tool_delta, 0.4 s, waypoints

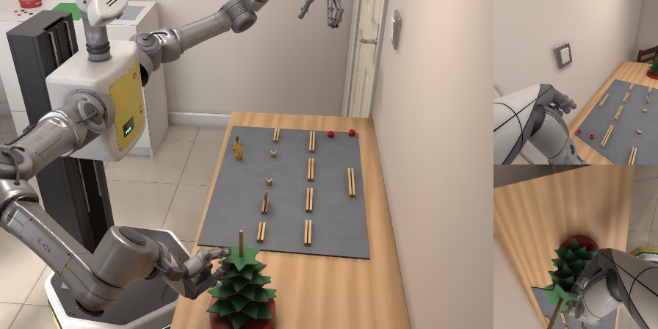R -47 713 748, 75 8 66, -6 100 -5, 5, tips 16 36 134, 17 66 135, 7 47 77, -11 44 69. L 214 543 1654, -28 91 -32, -74 0 67, 104, tips 9 10 133, 25 -112 135, 6 -113 135, -11 -113 131. Base. Camera 893, 0 55 83, 100 1 0

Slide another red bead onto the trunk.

R482490469500499499512t499493500i500508500m500501502r500500502 L500500500i500500500m500500500
